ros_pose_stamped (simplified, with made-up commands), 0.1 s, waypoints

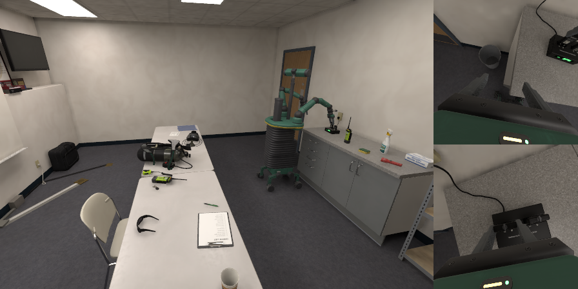R 695 -88 257, 35 -3 -94, -9 -100 0, 53. L 419 189 354, 40 0 -91, 0 -100 0, 90. Base. Camera -1499 -2641 1045, 17 92 -36, 98 -18 0
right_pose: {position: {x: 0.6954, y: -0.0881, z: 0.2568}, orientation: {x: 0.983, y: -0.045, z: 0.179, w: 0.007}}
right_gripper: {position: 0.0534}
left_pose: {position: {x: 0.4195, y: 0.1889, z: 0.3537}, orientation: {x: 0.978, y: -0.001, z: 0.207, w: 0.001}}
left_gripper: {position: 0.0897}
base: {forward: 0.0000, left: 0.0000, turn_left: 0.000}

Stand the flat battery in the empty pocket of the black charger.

right_pose: {position: {x: 0.6954, y: -0.0880, z: 0.2547}, orientation: {x: 0.982, y: -0.042, z: 0.182, w: 0.010}}
right_gripper: {position: 0.0435}
left_pose: {position: {x: 0.4192, y: 0.1883, z: 0.3538}, orientation: {x: 0.978, y: -0.002, z: 0.206, w: 0.000}}
left_gripper: {position: 0.0888}
base: {forward: 0.0004, left: -0.0005, turn_left: 0.000}
